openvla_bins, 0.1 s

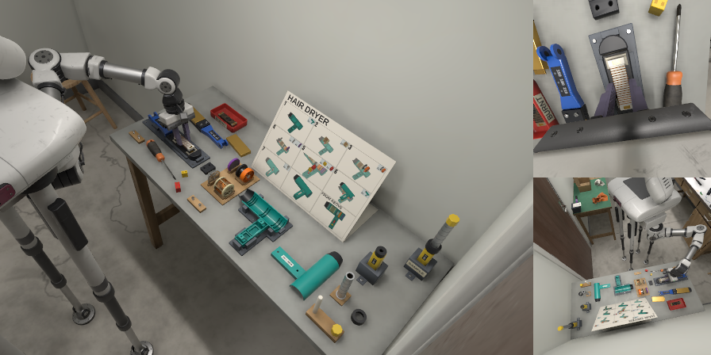R -297 -137 1390, 8 76 64, -72 49 -49, 25. Base. Camera 1021, 7 -66 -75

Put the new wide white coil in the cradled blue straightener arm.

128 129 129 128 128 128 49 128 128 128
